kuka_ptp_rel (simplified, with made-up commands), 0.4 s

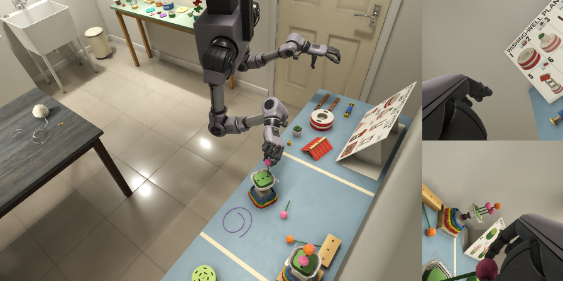R joints -8 5 127 -61 -95 24, 305 -450 244, -26 -60 -76, 61 -71 35, 13, tips 15 27 124, 22 66 125, 5 45 63, -12 43 55, -28 40 51. L joints -15 10 136 0 -55 0, 450 307 220, 49 12 -87, -87 12 -47, 96, tips 15 22 118, 27 -115 120, 5 -117 119, -17 -116 115, -42 -112 96. Torso joints 514. Base. Camera 448 -1150 1151, -33 60 -73, 93 35 -13

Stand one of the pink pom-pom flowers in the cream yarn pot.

R: PTP_REL {A1 -1.64, A2 -0.27, A3 -2.11, A4 0.08, A5 1.73, A6 3.14}
R: GRIP(0.0)
